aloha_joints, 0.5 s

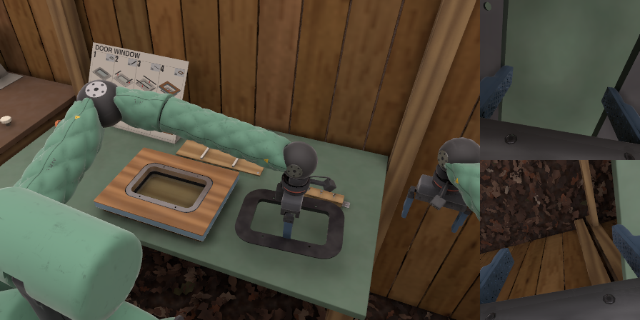R joints 32 101 -24 110 -79 94 -150, 550 -692 122, 0 0 -100, 27 96 0, 110. L joints 109 -5 -95 99 -73 81 4, 524 -338 90, 0 0 -100, -99 12 0, 100. Torso joints 489. Base. Camera -175 -299 870, 76 11 -64, 14 -99 1
[1.900, -0.080, -1.655, 1.725, -1.266, 1.412, 0.077, 0.91, 0.564, 1.760, -0.424, 1.915, -1.378, 1.646, -2.611, 1.00, 0.489, 0.000, 0.000, 0.000]

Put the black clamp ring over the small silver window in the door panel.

[1.904, 0.150, -1.673, 1.888, -1.278, 1.418, -0.019, 0.94, 0.564, 1.762, -0.429, 1.914, -1.377, 1.642, -2.614, 1.00, 0.490, 0.000, 0.000, -0.001]
